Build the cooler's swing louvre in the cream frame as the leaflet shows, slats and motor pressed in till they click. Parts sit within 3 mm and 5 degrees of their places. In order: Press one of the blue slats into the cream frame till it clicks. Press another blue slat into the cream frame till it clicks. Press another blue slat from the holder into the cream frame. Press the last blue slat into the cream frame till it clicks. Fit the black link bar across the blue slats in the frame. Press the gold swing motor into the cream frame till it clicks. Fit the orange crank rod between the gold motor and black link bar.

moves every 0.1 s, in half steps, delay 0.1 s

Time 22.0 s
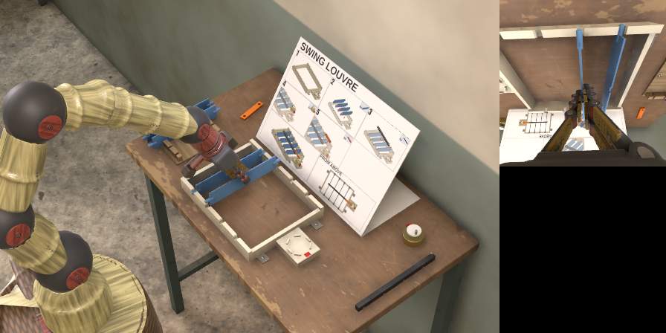C548 R483873577535591524441501581002e398744505

R498520496
R498514498
R498510498
R498510498
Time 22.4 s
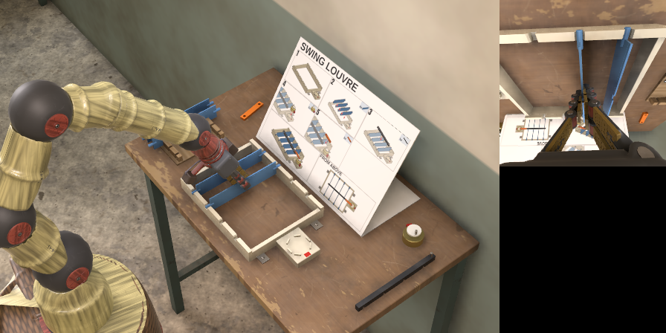C548 R483878576535591524441501581002e400745507

R498510498
R498514498500500500500
R498518498
R500518498
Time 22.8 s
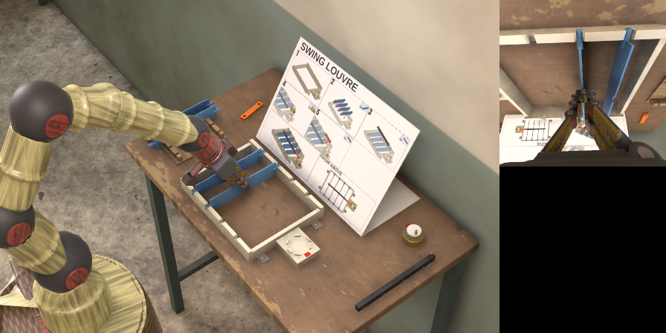C548 R483878576536590525441501581002e401746507

hold
hold
R500508498498500500510
R500498498498500500514
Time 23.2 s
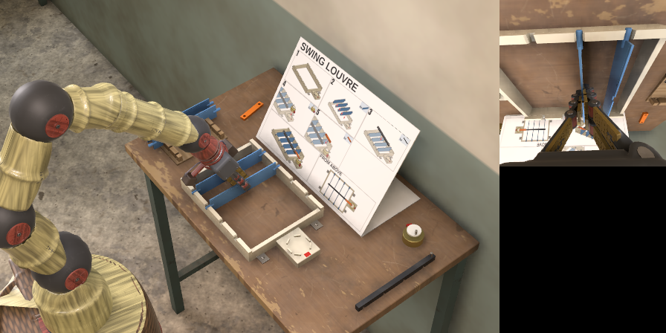C548 R483878576535590525441500581002e401746508

R498496498
hold
hold
hold
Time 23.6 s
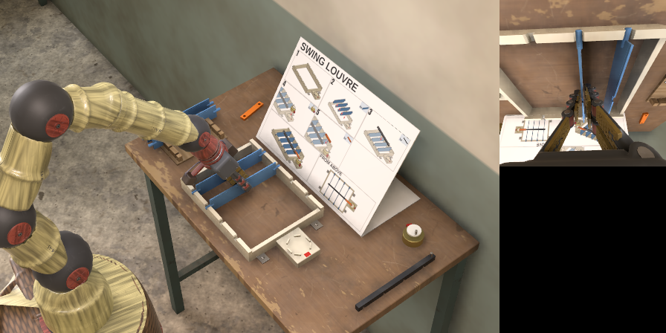C548 R483878577535590524441501581010e400746507

hold
R500492496
R500478498
R498456498
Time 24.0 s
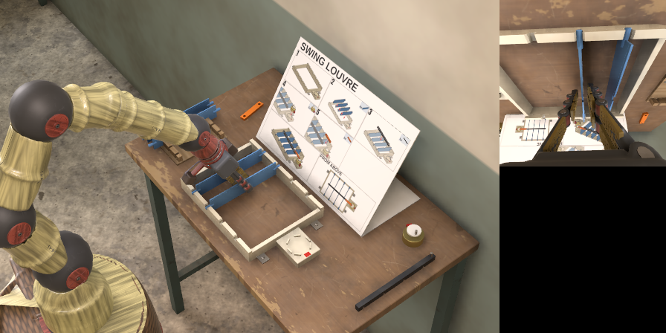C548 R483878576535590524441501581020e400745507

R494428503
R485412513
R462426538
R443450563
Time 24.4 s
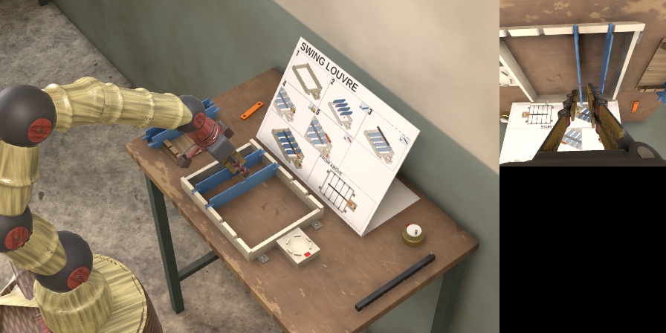C548 R481863579536590524441501581020e394743502

R432474578502500502500
R428486579
R426494579
R426498579
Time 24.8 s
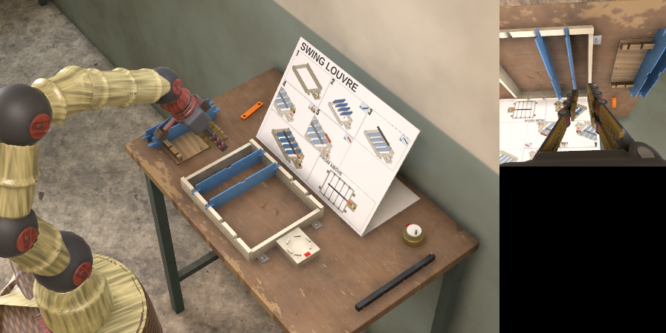C548 R469858593535590524442501581020e392742501

R425500581502500502500
R425500581
R428506579
R430512577
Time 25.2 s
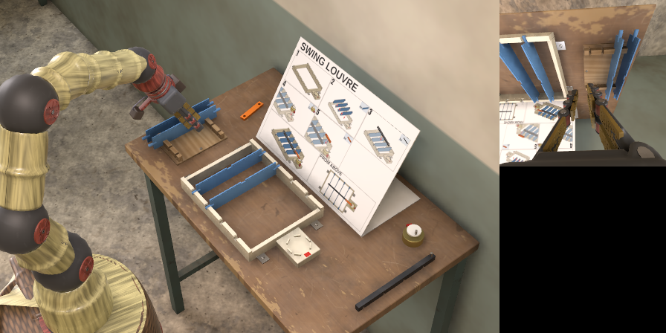C548 R451858612536590524442501582020e394743509

R439520566
R452528553504500502500
R473530531
R489524513
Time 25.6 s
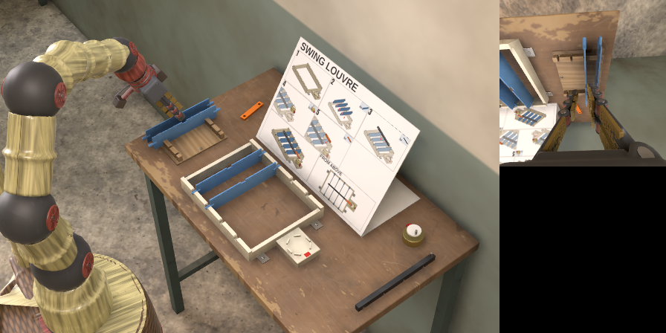C548 R440863626535590524442500582020e395746520

R498512500
hold
hold
R498498498
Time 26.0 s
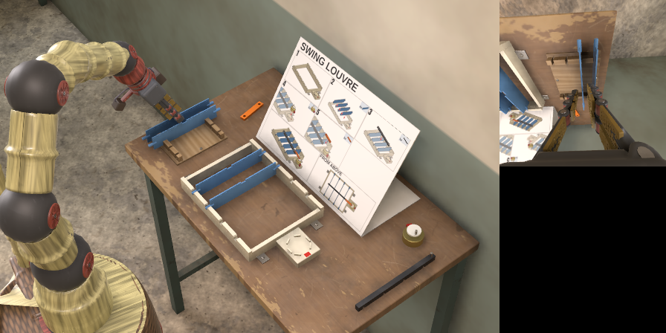C548 R439866627535590525442499582020e396747522

R500502498
R508520503498498500500
R515538508
R519548512
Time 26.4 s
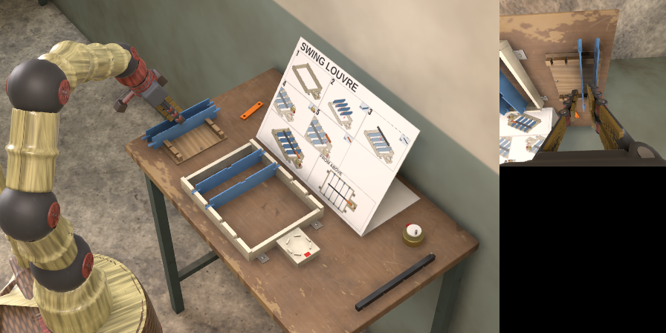C548 R440869627534591524442500581020e396748524

R517542512502500498487
R512530505
R508516501
R504504500500500500500
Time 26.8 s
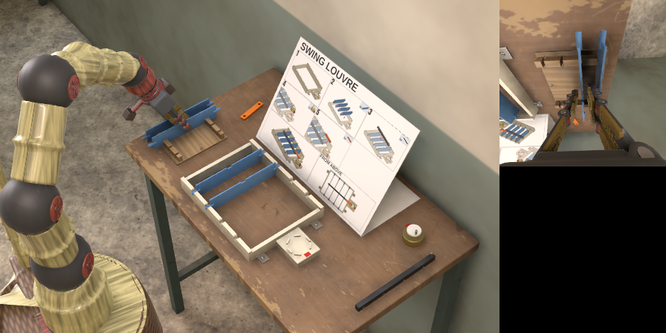C548 R444878630535590525442500581020e398751531

hold
hold
hold
hold
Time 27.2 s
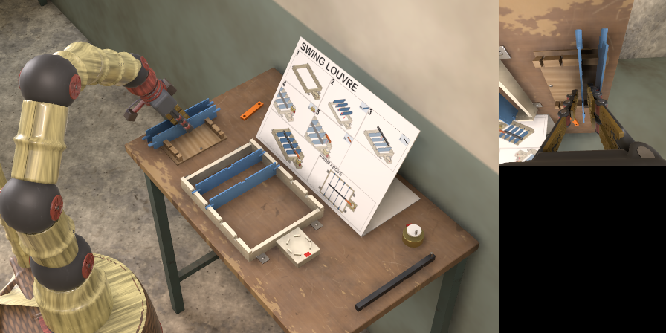C548 R444879630535590525442500581017e399752532

R498496496500500500486
hold
hold
hold
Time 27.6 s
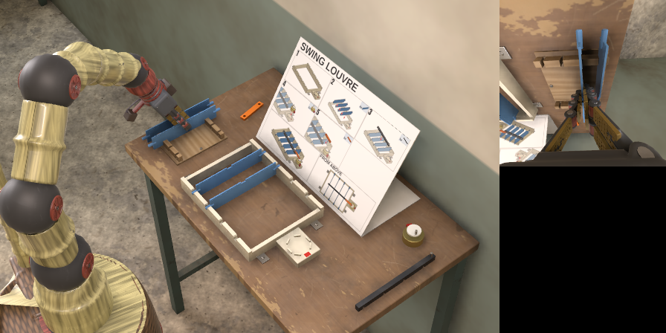C548 R444878630535590524442501581002e399752532

hold
hold
hold
hold
R500476498
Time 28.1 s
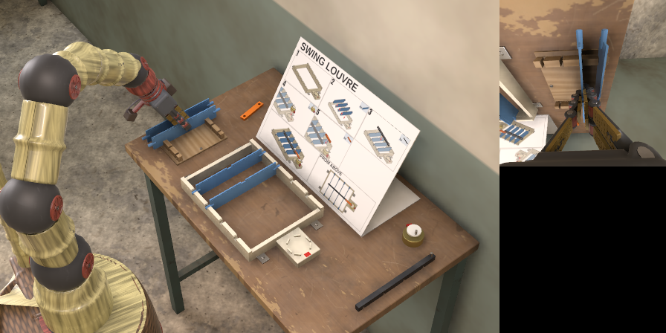C548 R444878630535590524442501581002e399752532

R503454492
R519436468
R540434440
R556448419
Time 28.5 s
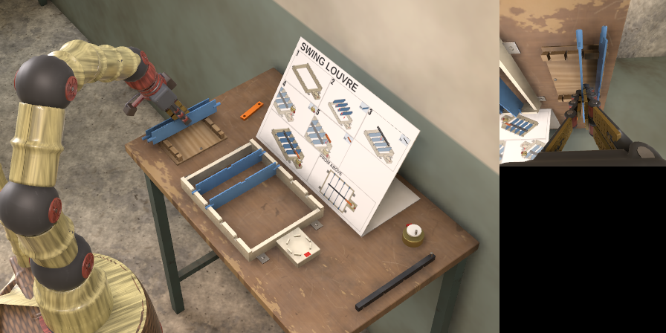C548 R446871628535590525442500581002e398749526

R563470410
R568488406
R568494406
R568496404
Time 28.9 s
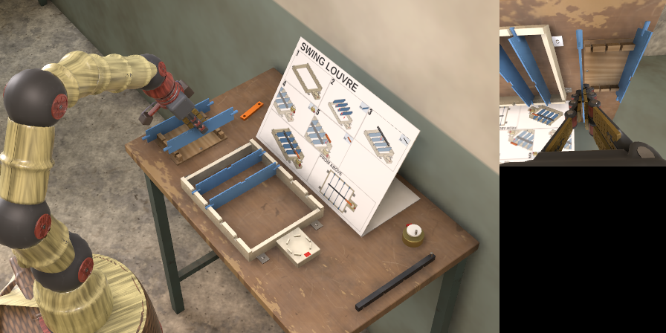C548 R459864610534590525441499581002e397744512

R566498404498500498500
R566498402
R568498404
R568500404
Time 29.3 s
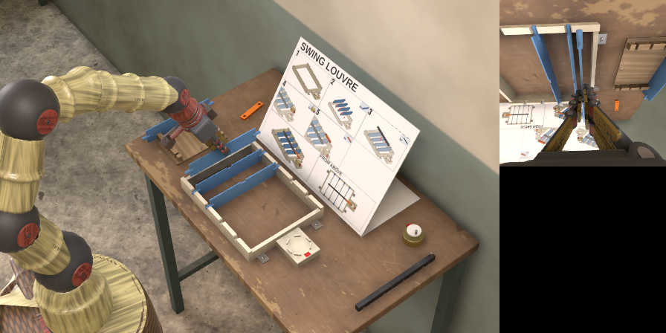C548 R473864590534590526441499581002e395742504

R568504404496502498500
R561508414
R552514427e512506501
R533518449e516508506
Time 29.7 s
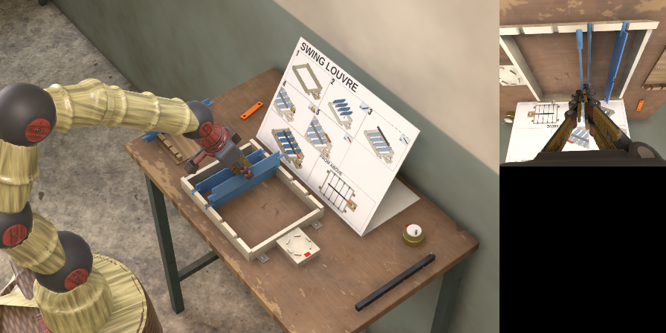C548 R487865571535590525441500581002e395742501

R517520472e517506508
R507510489e513502507
Re508502505
hold
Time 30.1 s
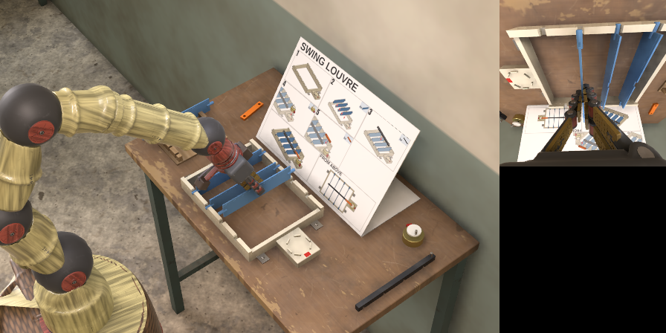C548 R492869564535590524441501581002e397743502

hold
R498508498
R498518500
R498526500
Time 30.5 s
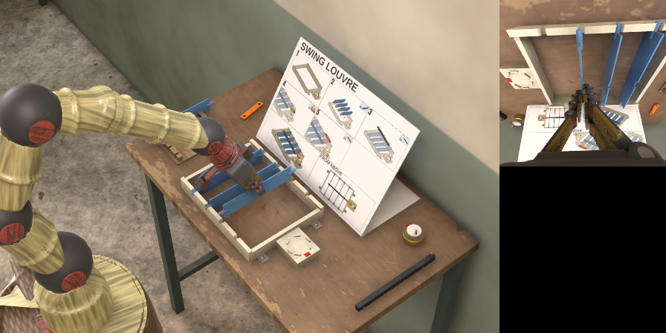C548 R492869564535590524442501581002e397743502

R500526498
R498526498
R498520498
R498514498
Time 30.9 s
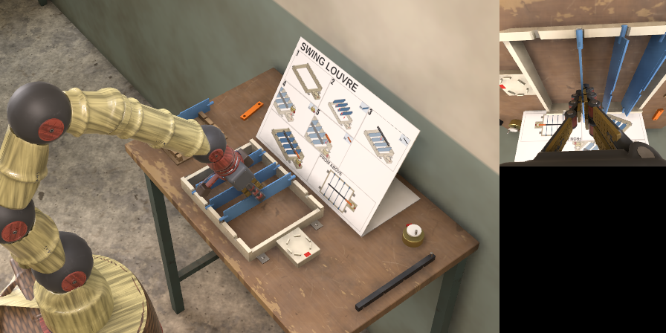C548 R492875564535590524442501581002e401744505

R500510496
R500510498
R498510498
R498514498
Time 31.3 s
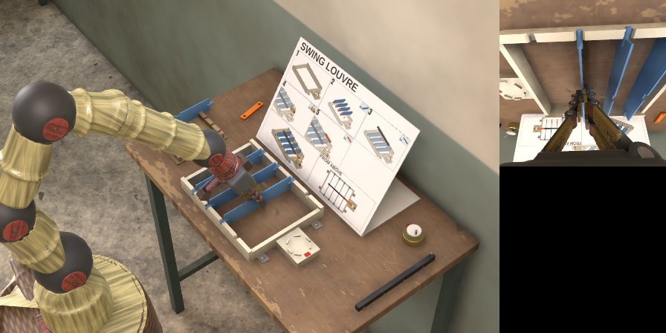C548 R492878564536590525442501581002e402745506

R500518498
hold
hold
R500508498498498500510
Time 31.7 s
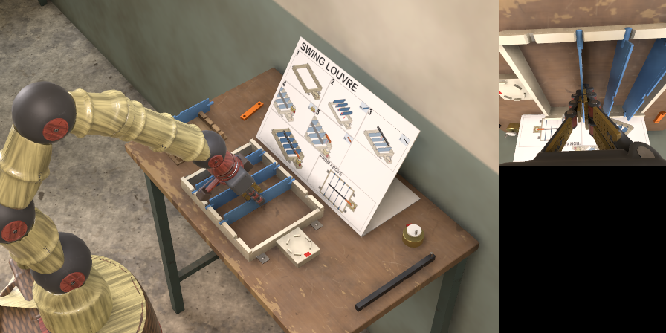C548 R492878564535590525442500581002e403745506

R500498498498498500514
R500496498
hold
hold
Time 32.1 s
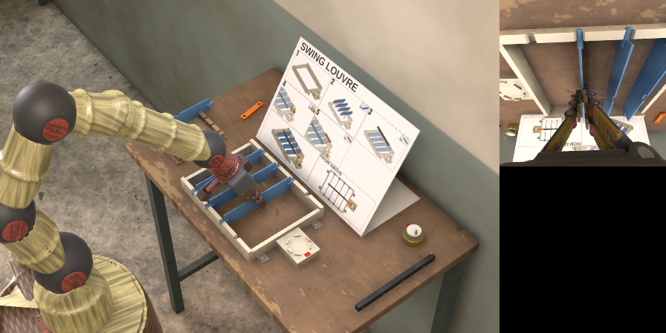C548 R492878564535590525441500581003e402745506

R498494496500500500500
hold
R498494498
R498478498
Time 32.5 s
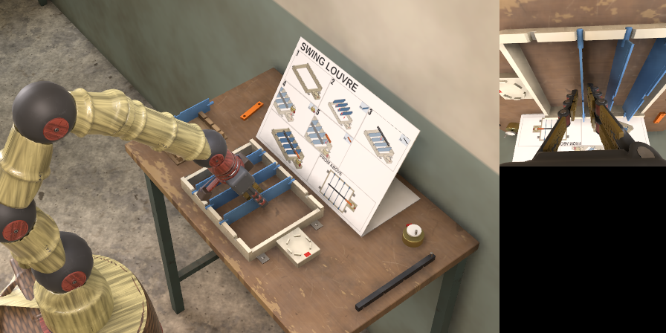C548 R492878564535590525441501581020e402745506

R498456498
R494428503
R484414515
R466426539
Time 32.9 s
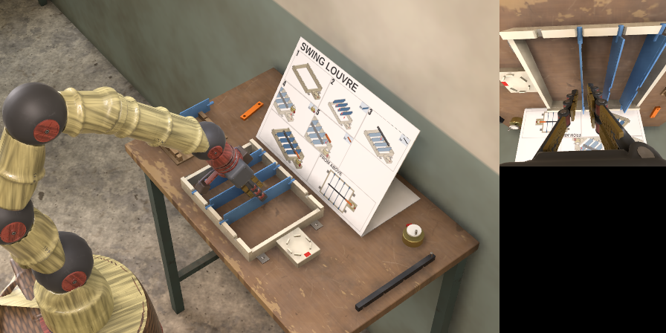C548 R492872564535590525441501581020e397743502

R445452563
R434474578
R429486581502500502500
R427494583
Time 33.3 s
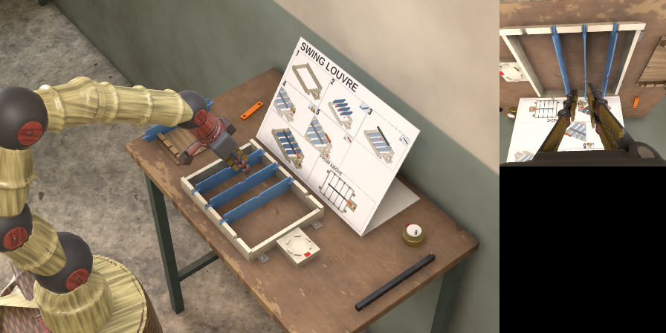C548 R483859574535590524441501581020e391741499

R427498581
R427498581
R427498581
R427498583
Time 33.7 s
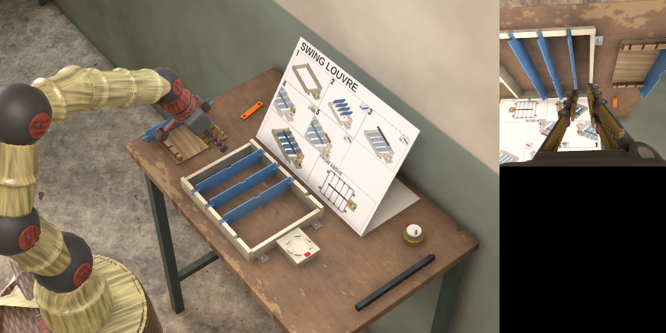C548 R469858592535590524442501581020e393742502

R427500581502500502500
R427500581
R427500581
R427506581
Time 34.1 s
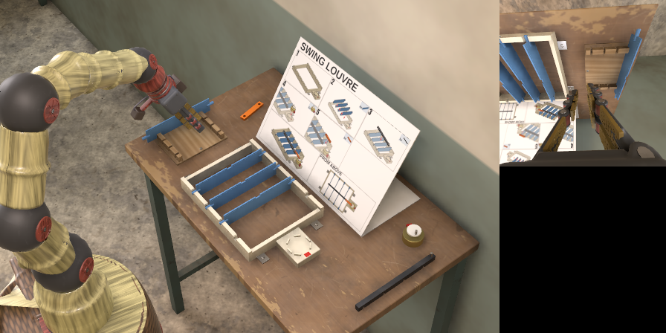C548 R454858610536590524442501582020e395743510

R432512580504500502500
R443520569
R456526554
R475528532
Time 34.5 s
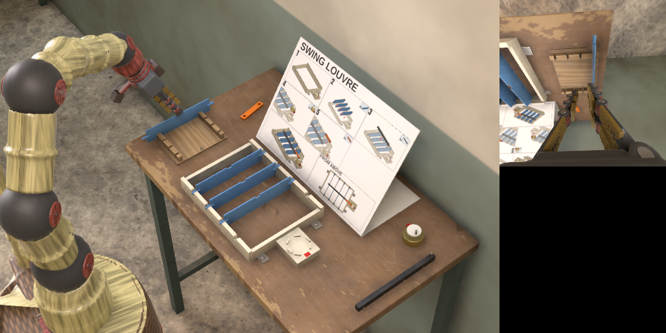C548 R438861629535590524443501582020e395746522

R489524511
R496514500
hold
hold
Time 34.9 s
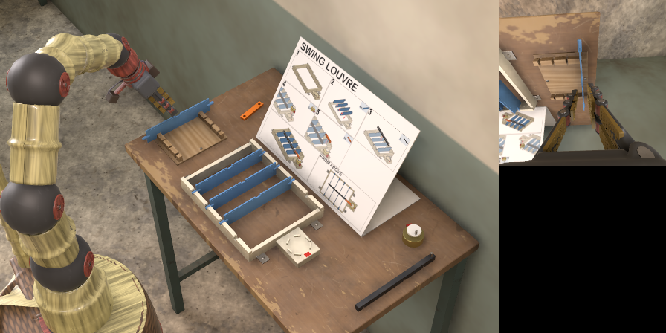C548 R435866633535590524442500582020e395748528

R500496498
hold
hold
R508518503502498500500
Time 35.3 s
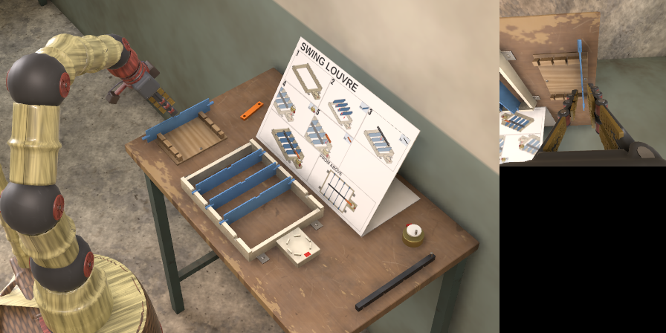C548 R435866633535590525442500582020e395748528

R515538508
R519548510
R517542512502500500487
R513530507
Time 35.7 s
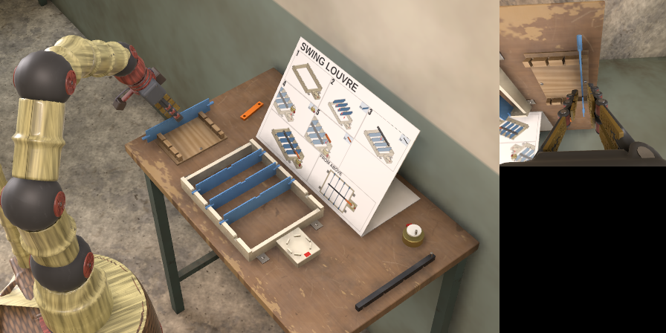C548 R438875635534590525442499581020e397750533

R508516503
R502506498
hold
hold
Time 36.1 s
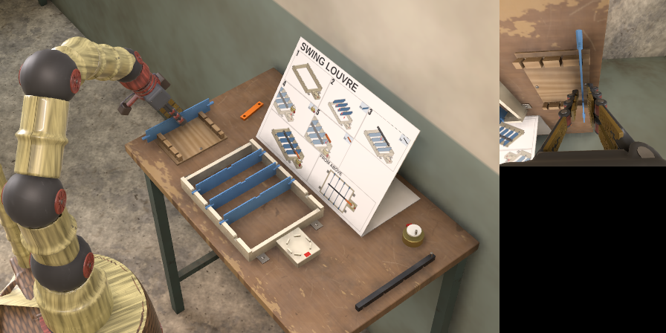C548 R440879636534590526442499581015e398752536

R498496498500500500489
hold
hold
hold
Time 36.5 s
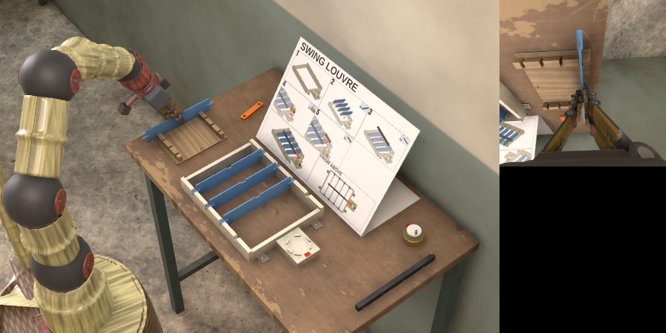C548 R440879636534590526442499581002e398752536

R500496498
hold
hold
hold
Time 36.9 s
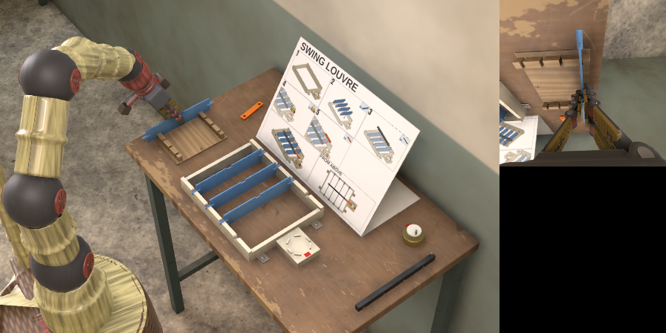C548 R440879636534590526442499581002e398752536

R498476496
R503452492
R519434470
R540434442
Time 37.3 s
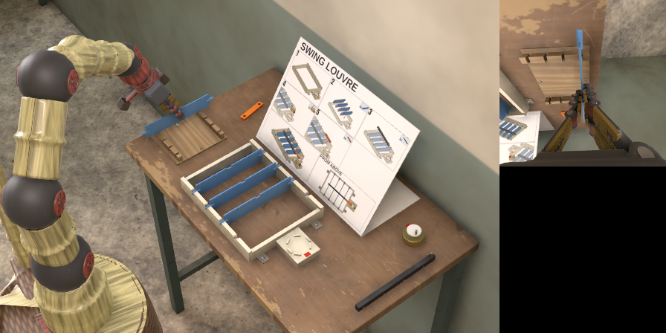C548 R440873636534590526441499581002e398751533

R554448421
R563468412
R566486408
R566494406496500498500
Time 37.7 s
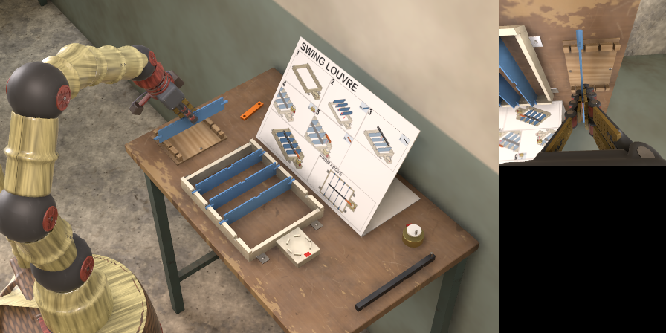C548 R452864619533590527441497581002e397745519

R566498406
R566498404
R566498404
R566496404
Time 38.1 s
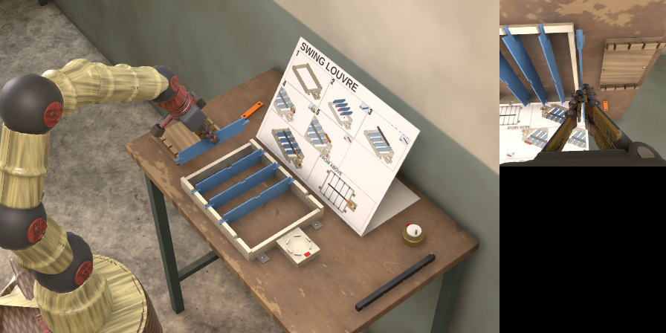C548 R466864600534590527441498581002e396743508

R568498404496502498500
R568498406
R568498406
R566498404
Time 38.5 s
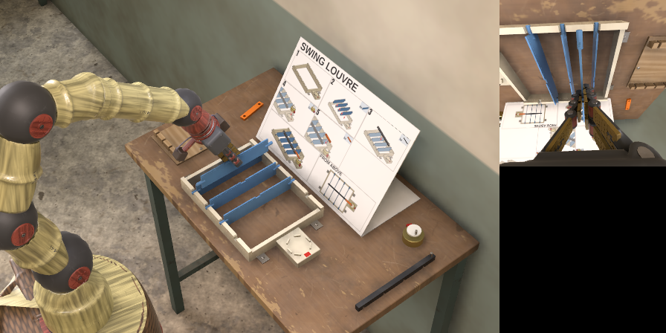C548 R480864580534590526441499581002e395742502

R566500402
R566504404
R561508414496500498500
R551514429
